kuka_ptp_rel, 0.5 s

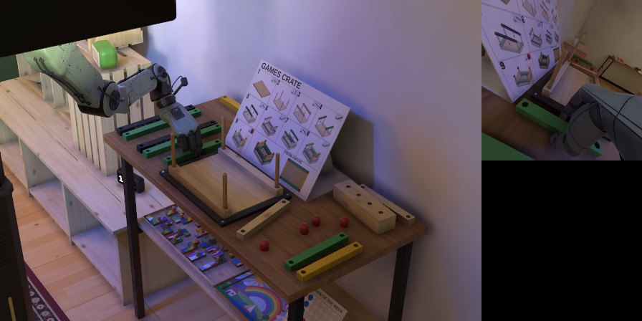R joints -33 34 48 -36 -97 128, 631 193 21, 17 -1 -98, -3 -100 0, 18, tips 19 30 148, 20 82 150, 8 53 90, -13 48 79. Torso joints 745. Base. Camera -540 -1614 1289, 51 68 -52, 80 -60 0

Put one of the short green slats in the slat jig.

PTP_REL {A1 0.01, A2 0.04, A3 -0.11, A4 0.01, A5 0.06, A6 0.03}
GRIP(7.9)
SET_thumb({thumb_x 0.0, thumb_y 7.2, thumb_z 0.0})
SET_index({index_x 1.0, index_y -6.5, index_z 0.2})
